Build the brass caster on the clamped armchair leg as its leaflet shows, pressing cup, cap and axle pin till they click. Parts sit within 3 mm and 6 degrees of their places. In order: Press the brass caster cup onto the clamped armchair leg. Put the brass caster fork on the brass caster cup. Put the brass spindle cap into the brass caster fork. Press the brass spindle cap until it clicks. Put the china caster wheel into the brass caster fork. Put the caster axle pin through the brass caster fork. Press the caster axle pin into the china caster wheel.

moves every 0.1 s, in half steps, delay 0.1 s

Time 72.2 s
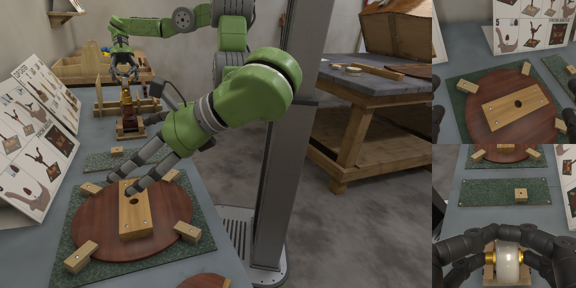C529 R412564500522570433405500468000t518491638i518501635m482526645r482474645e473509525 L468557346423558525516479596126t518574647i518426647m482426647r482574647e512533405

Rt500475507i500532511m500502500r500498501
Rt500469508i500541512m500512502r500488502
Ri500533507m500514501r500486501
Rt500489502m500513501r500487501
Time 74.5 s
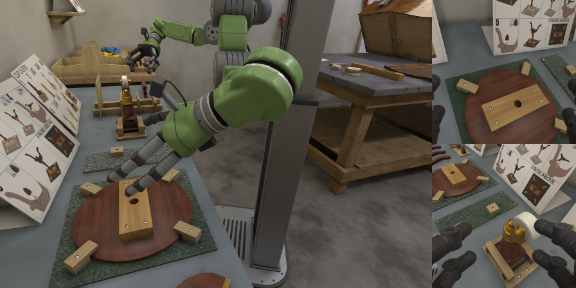C529 R425555514476553419404500528063t518460647i518539647m482539647r482461647e505519524 L468557346423558525516479596126t518574647i518426647m482426647r482574647e512533406

R502500502
hold
hold
hold
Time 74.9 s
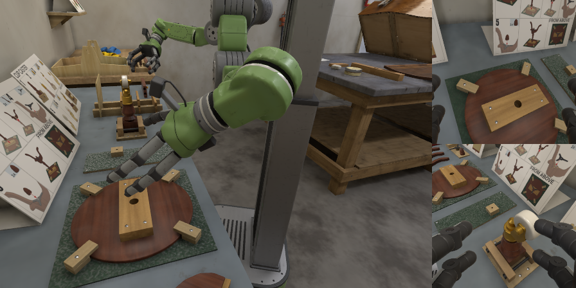C529 R425555514476553419404500528063t518460647i518539647m482539647r482461647e505519525 L468557346423558525516479596126t518574647i518426647m482426647r482574647e512533406

hold
hold
hold
hold
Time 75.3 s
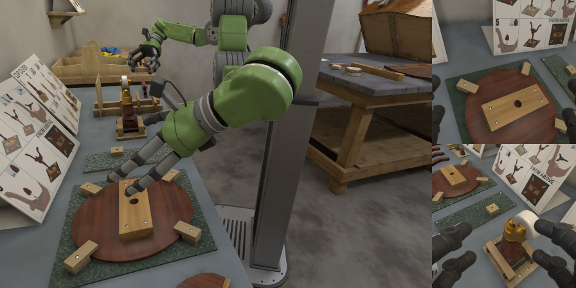C529 R425555514476553419404500528063t518460647i518539647m482539647r482461647e505519525 L468557346423558525516479596126t518574647i518426647m482426647r482574647e512533406

hold
hold
hold
hold
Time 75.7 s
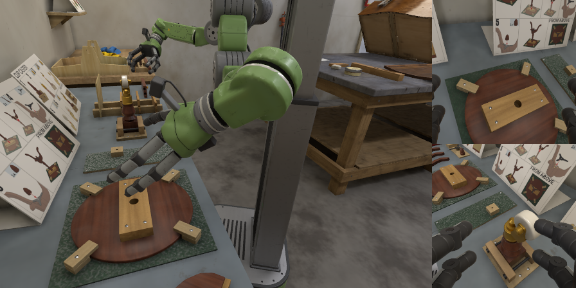C529 R425555514476553419404500528063t518460647i518539647m482539647r482461647e505519525 L468557346423558525516479596126t518574647i518426647m482426647r482574647e512533406

done
